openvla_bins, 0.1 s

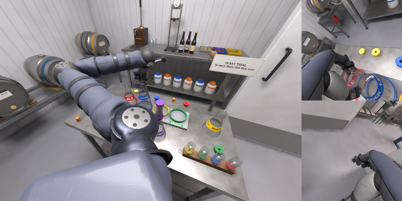R 470 214 134, 0 76 66, 96 -17 20, 96, tips 15 -12 123, 21 106 124, 4 106 125, -13 107 122, -28 104 102. L -47 -113 656, 0 75 66, 43 60 -67, 34, tips 15 -23 124, 24 -70 125, 6 -72 125, -10 -43 56, -22 -41 51. Head 75 41. Camera 577, 0 -76 -66

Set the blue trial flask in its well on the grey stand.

128 128 128 128 128 128 255 128 128 128 128 128 128 128 128 128 128 128 128 128 128 128 128 130 129 128 128 128 50 128 128 128 128 128 128 128 128 128 128 128 128 128 128 128 128 128
